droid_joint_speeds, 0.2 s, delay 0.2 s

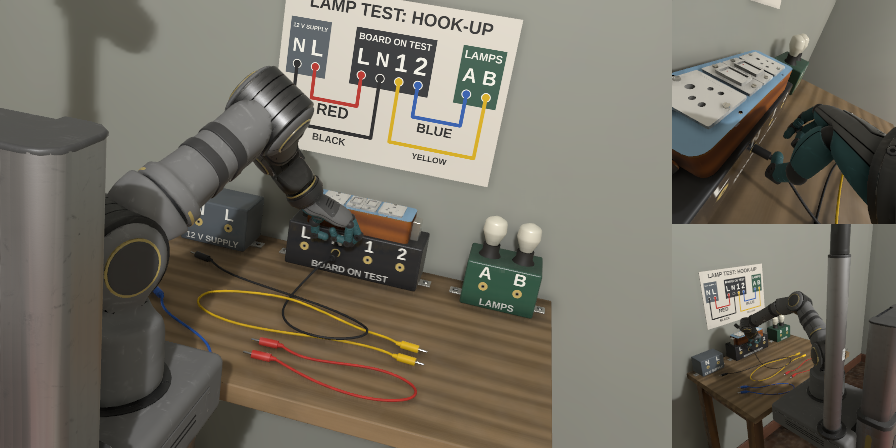R joints 31 55 43 81 93 -62 -38, 628 -118 73, 41 3 -91, -1 -100 -3, 14, tips 14 21 90, 14 58 91, 5 36 62. Torso joints 520. Base. Camera -638 -376 596, 92 19 -35, 25 -96 13

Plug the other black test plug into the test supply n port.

[0.03, -0.08, 0.04, 0.08, 0.02, 0.00, -0.02, 0.83, 0.000, 0.000, 0.000, 0.000, 0.000, 0.000, 0.000, 0.000, 0.000, 0.000, 0.000, 0.000, 0.00]
